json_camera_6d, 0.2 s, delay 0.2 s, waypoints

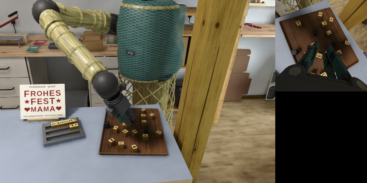R -47 111 913, 26 59 77, 79 33 -52, 26. Base. Camera 1460, 4 -88 -47
{"arm": {"position": [-0.047, 0.111, 0.913], "rotation": [0.560, -0.739, 0.374, 0.785, 0.329, -0.524], "gripper": 0.026}, "base": [0.000, 0.000, 0.000]}

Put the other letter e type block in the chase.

{"arm": {"position": [-0.043, 0.121, 0.919], "rotation": [0.604, -0.718, 0.346, 0.741, 0.346, -0.576], "gripper": 0.026}, "base": [0.000, 0.000, 0.001]}
